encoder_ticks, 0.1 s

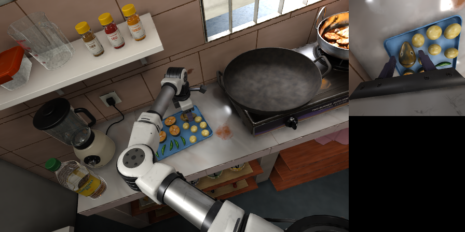R joints -47 89 97 80 90 83 55, 827 67 687, -1 0 -100, -100 -3 1, 61. Torso joints 490. Base. Camera 288 102 1382, 62 3 -78, -25 -94 -24
1518,3057,3157,2962,3067,2988,2669,61,490,0,0,2048

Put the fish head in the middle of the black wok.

1519,3049,3164,2959,3074,2979,2669,61,490,0,0,2048
